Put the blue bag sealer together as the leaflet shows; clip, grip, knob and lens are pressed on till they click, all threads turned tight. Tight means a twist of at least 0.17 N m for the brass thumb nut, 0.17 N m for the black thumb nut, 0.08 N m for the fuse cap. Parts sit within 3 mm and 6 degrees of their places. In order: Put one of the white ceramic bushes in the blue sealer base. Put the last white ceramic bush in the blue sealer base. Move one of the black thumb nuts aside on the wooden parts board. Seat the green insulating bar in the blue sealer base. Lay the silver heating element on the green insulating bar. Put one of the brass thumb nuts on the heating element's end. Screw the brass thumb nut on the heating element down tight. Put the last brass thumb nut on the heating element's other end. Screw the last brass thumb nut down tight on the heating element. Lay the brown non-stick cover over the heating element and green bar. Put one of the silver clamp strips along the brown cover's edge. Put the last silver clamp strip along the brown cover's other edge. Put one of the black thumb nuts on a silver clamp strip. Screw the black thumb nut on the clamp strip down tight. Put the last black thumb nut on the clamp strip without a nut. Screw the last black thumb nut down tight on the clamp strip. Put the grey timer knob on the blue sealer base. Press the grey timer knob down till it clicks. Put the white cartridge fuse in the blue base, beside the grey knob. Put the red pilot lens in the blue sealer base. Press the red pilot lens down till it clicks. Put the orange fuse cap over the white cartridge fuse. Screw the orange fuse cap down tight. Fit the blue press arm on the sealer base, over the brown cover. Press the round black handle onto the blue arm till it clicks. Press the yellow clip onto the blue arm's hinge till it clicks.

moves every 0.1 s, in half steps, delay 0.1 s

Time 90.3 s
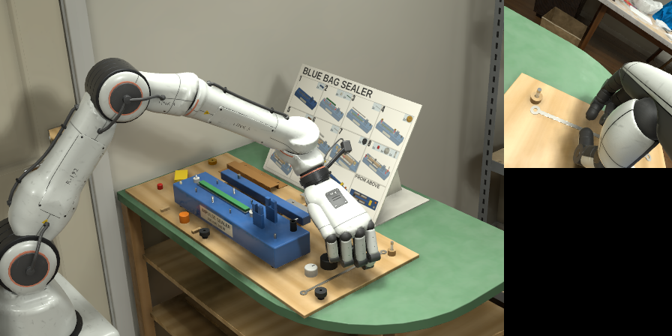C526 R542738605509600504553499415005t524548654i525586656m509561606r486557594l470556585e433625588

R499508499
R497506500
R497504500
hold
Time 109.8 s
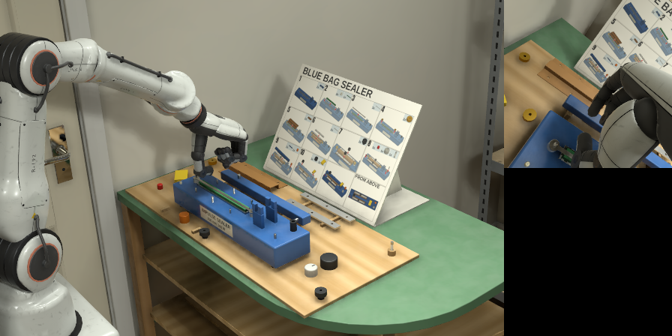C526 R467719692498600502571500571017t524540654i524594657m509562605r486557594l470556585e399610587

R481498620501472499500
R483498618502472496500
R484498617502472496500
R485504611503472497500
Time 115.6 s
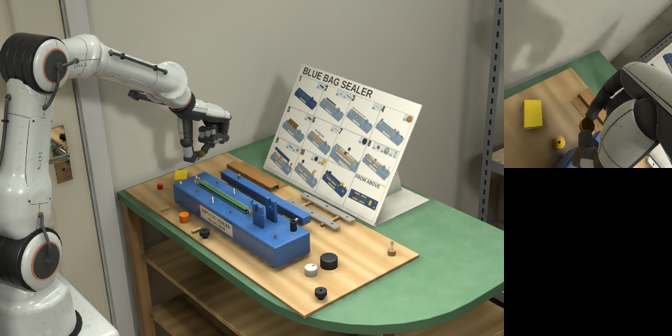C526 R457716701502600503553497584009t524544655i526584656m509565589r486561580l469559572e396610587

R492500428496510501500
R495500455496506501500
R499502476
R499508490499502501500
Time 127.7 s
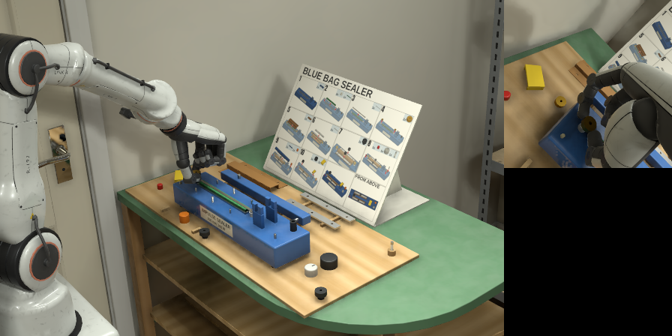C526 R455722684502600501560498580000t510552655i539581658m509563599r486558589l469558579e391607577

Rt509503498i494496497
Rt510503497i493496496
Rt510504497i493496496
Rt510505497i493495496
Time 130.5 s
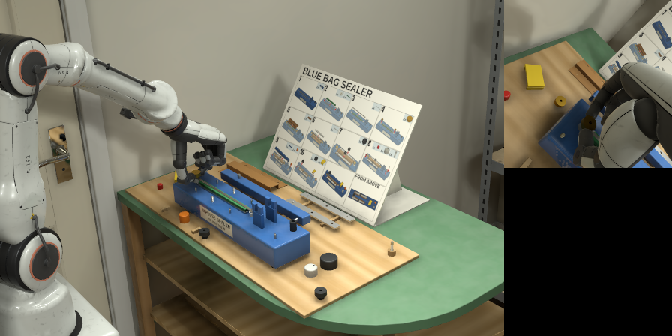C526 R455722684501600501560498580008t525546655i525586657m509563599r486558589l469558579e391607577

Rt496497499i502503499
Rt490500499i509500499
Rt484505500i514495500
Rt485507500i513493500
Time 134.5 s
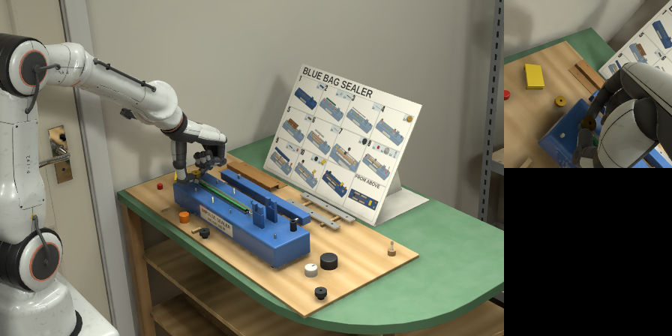C526 R455722684501600501560498580010t525544655i525587657m509563599r486558589l469558579e392607577

Rt488500500i510499500
Rt484505500i515495500
Rt486507500i512493500
Rt493508499i505493499
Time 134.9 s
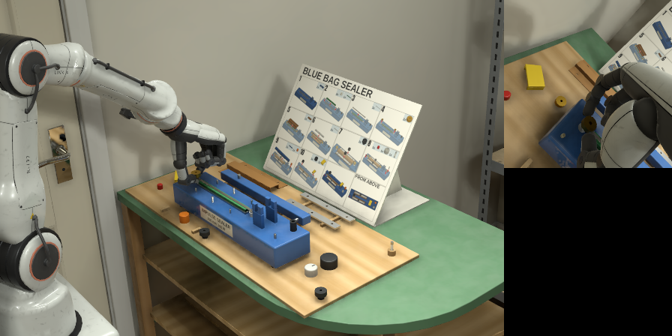C526 R455722684502600501560498580011t514543655i535588657m509563599r486558589l469558579e391607577

Rt501508499i499493498
Rt506508499i495492498
Rt507505499
Ri496495498
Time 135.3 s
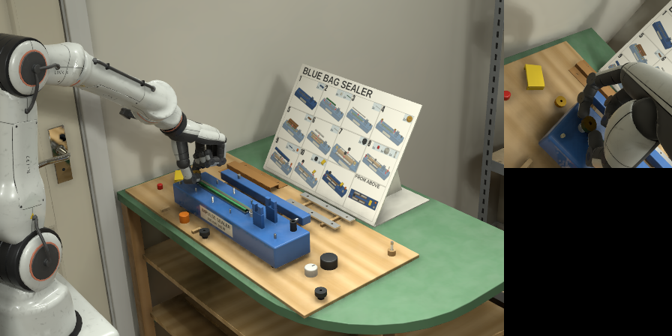C526 R455722684502600501560498580000t509552654i539580656m509563599r486558589l469558579e391607577

Rt507503499i496496497
Rt508502498i495497497
Rt509502498i493497497
Rt510502498i493497497
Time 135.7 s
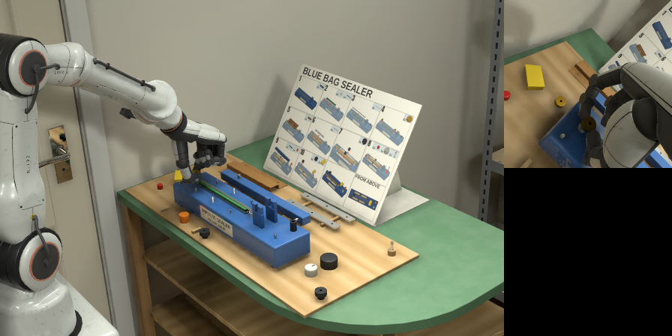C526 R455722684502600501560498580001t513550654i536582657m509563599r486558589l469558579e391607577

Rt510503498i493496497
Rt510505497i494495497
Rt509506497
Rt505499500i498500500
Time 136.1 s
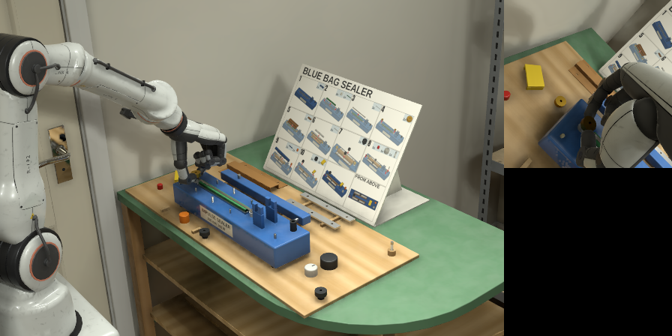C526 R455722684501600501560498580007t522546654i526585657m509563599r486558589l469558579e392607577

Rt503497500i500503500
Rt501495500i499505500
Rt498496500i501503500
Rt491499500i507501500
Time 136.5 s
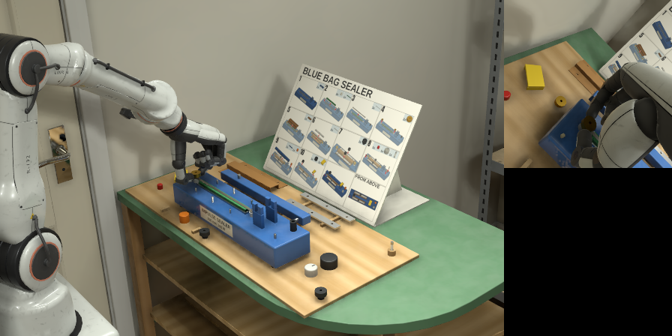C526 R455722684501600501560498580011t526543654i525588657m509563599r486558589l469558579e391607577

Rt485504500i514496500
Rt484507500i514493500
Rt490508500i508493499
Rt498508499i501493498
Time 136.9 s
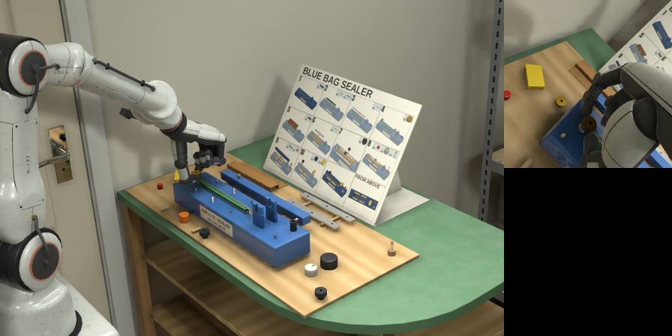C526 R455722684502600501560498580008t511545654i539586657m509563599r486558589l469558579e391607577

Rt505508499i497492498
Rt506508498i495492498
Rt506504499i496495498
Rt506503499i495496498
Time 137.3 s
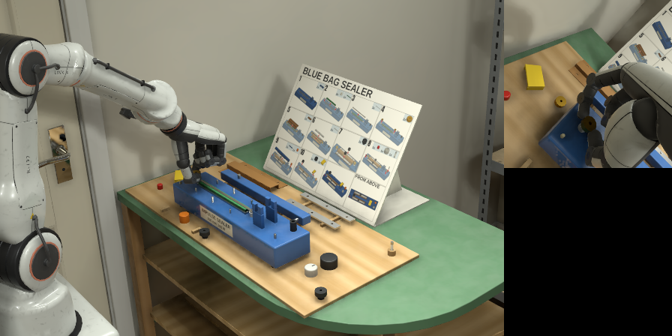C526 R455722684502600501560498580000t510553654i539579657m509563599r486558589l469558579e391607577

Rt508502498i495497497
Rt509502498i494497497
Rt510502498i493497497
Rt511503498i493496497
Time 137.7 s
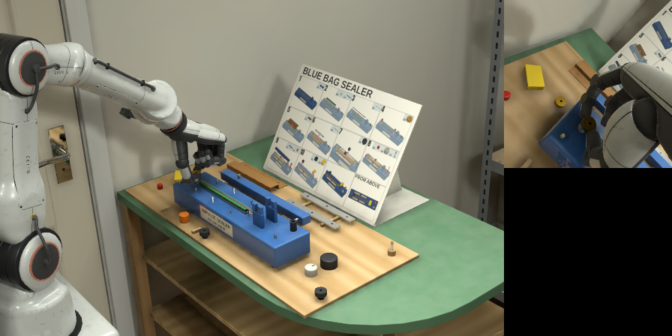C526 R455722684502600501560498580003t514549654i535583657m509563599r486558589l469558579e391607577

Rt511504498i494496497
Rt510506497i496494497
Ri498494497
Rt504499500i498501500
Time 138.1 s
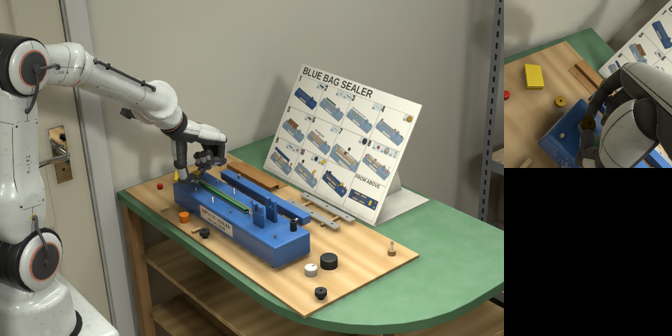C526 R455722684501600501560498580007t522546655i527586657m509563599r486558589l469558579e392607577

Rt503496500i499504500
Rt501496500
Rt494498499i505502499
Rt487502500i512498500
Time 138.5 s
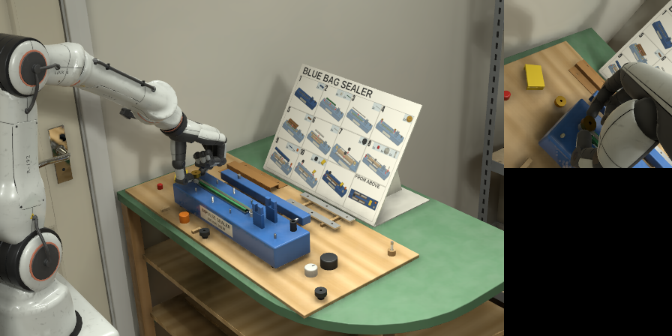C526 R455722684501600501560498580013t526542655i525589657m509563599r486558589l469558579e391607577

Rt484506500i515494500
Rt488507500i511493500
Rt495507500i503493499
Rt502508499i497493498
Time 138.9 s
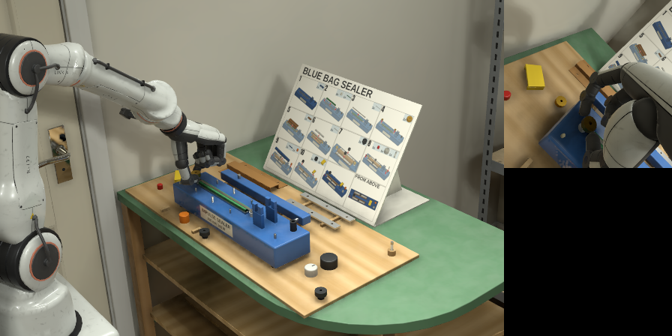C526 R455722684502600501560498580004t508548654i541583657m509563599r486558589l469558579e391607577

Rt506508498i495492497
Rt507505499i496494498
Ri496495498
Rt507503499i495496498
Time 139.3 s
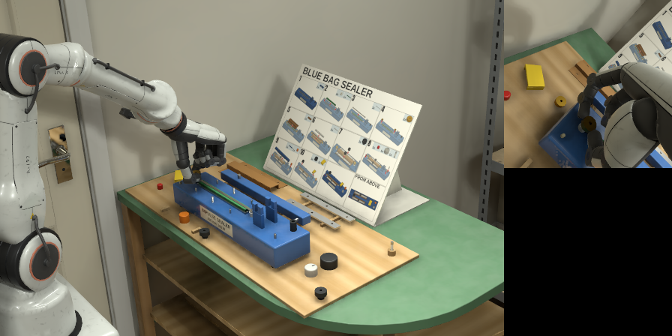C526 R455722684502600501560498580000t510552654i539580657m509563599r486558589l469558579e391607577

Rt508503498i494496497
Rt510503498i493496497
Rt510503497i493496496
Rt510504497i493496497
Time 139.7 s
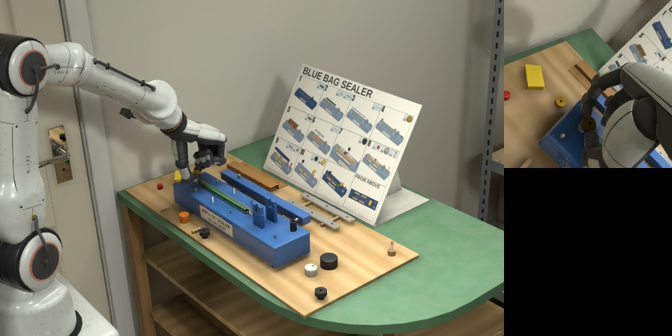C526 R455722684502600501560498580003t515548655i535583658m509563599r486558589l469558579e391607577

Rt509505497i494495497
Rt508506497
Rt504499500i498501500
Rt502496500i499503500
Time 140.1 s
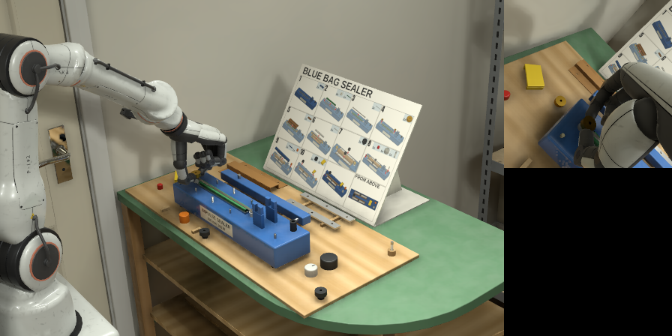C526 R455722684501600501560498580007t524546654i525585657m509563599r486558589l469558579e392607577

Rt501495500i499505500
Rt497497499i503503499
Rt490500500i509500500
Rt484504500i514495500
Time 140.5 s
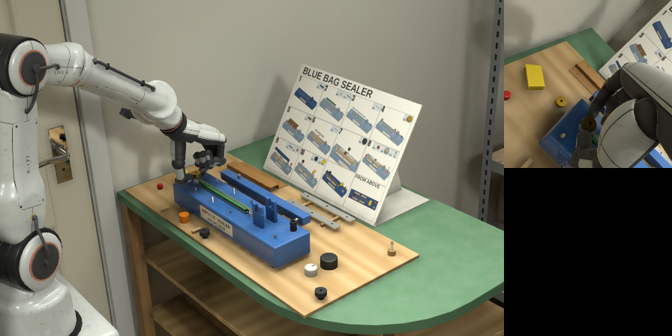C526 R455722684502600501560498580014t525542654i525590657m509563599r486558589l469558579e391607577

Rt485507500i513493500
Rt492507500i507493499
Rt500508499i500493498
Rt505508499i496492498
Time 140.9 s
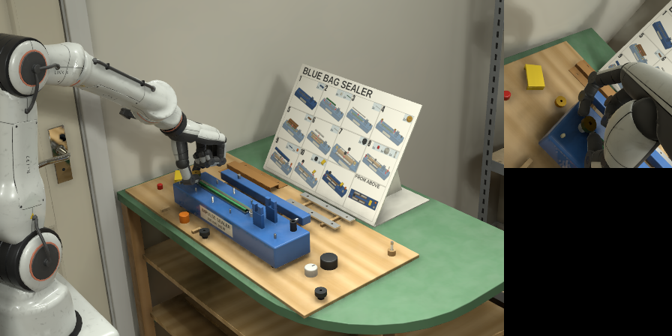C526 R455722684502600501560498580003t508549654i541582656m509563599r486558589l469558579e391607577

Rt506508499i495493498
Rt506504499i496495498
Rt506503499i495496498
Rt508502498i495497497
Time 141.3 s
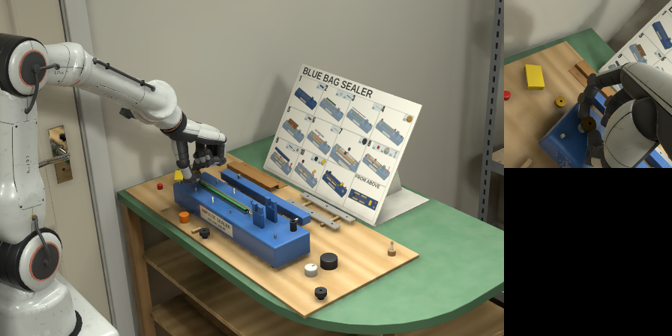C526 R455722684502600501560498580000t510552654i539580657m509563599r486558589l469558579e391607577

Rt509502498i494497497
Rt510502498i493497497
Rt510503497i493496497
Rt510504497i494495497
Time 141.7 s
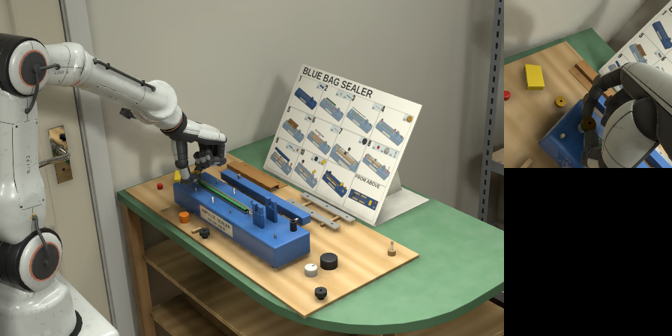C526 R455722684501600501560498580004t516548655i533583657m509563599r486558589l469558579e391607577

Rt509506497i496495497
hold
Rt503498500i499502500
Rt502495500i499505500
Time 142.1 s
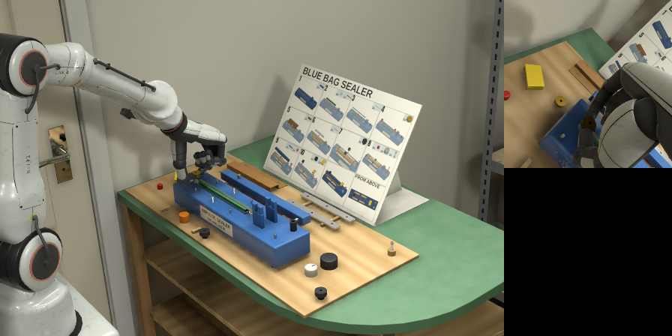C526 R455722684501600501560498580007t525546654i525585657m509563599r486558589l469558579e392607577

Rt499495500i500504500
Rt492498500i506502500
Rt486503500i513497500
Rt484507500i515494500
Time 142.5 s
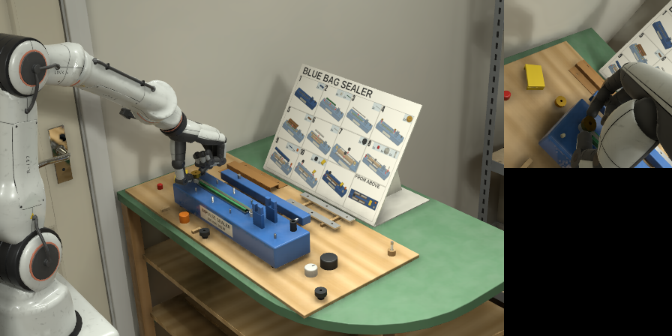C526 R455722684502600501560498580014t521541654i529590657m509563599r486558589l469558579e391607577

Rt489508500i509493500
Rt497507500i502493499
Rt504508499i497492498
Rt506508498i495492497
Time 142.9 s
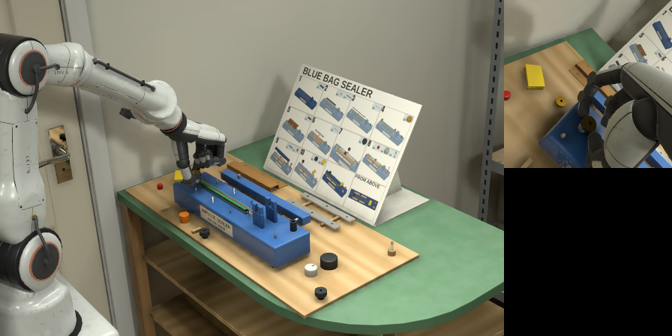C526 R455722684502600501560498580000t508550654i540581657m509563599r486558589l469558579e391607577

Rt506505499
Rt506503499i496496498
Rt507502499i495496498
Rt508502498i494497497
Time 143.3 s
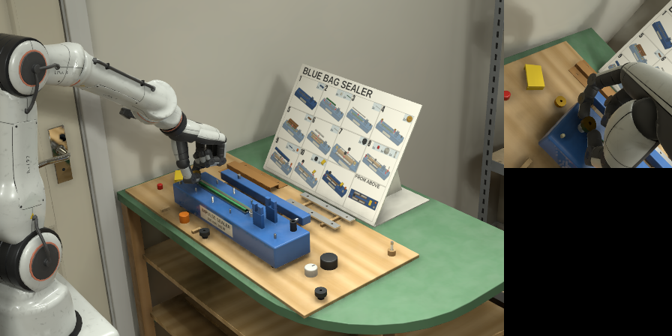C526 R455722684502600501560498580000t511552654i538580657m509563599r486558589l469558579e391607577

Rt509502498i493497497
Rt511503498i493497497
Rt511504497i493496497
Rt510505497i495495497
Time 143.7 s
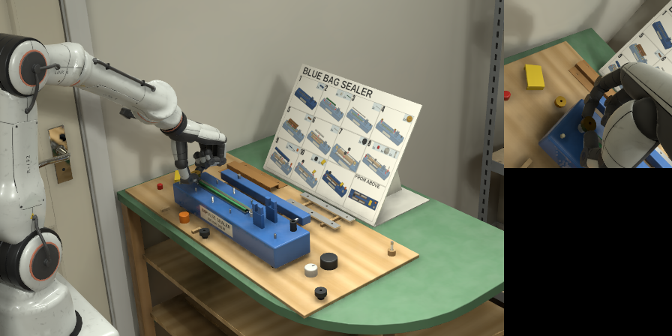C526 R455722684502600501560498580005t517547655i531584657m509563599r486558589l469558579e391607577

Rt508506497
Rt504499500i499501500
Rt502496500i499504500
Rt501496500
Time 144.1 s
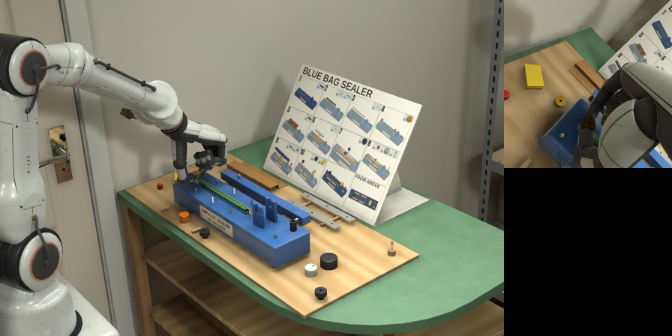C526 R455722684501600501560498580009t525544655i525587657m509563599r486558589l469558579e392607577

Rt496497499i503502499
Rt489501500i510499500
Rt484505500i515495500
Rt486508500i513493500
